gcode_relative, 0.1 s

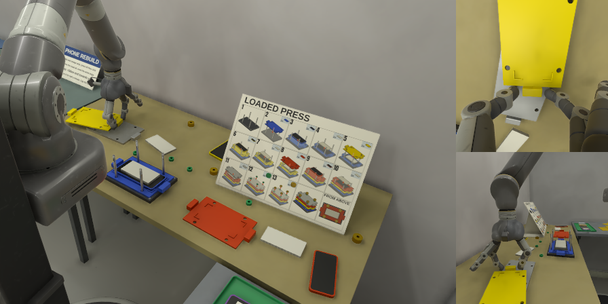R 611 286 40, 0 0 -100, 98 17 0, 50, tips 0 -38 176, 30 124 158, 0 35 178, -30 124 157. Base. Camera -333 -577 794, 75 31 -58, 43 -90 7

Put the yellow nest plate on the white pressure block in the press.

G91 G1 X-0.4 Y1.4 Z4.0 A0.0 B0.0 C0.0 S49.9
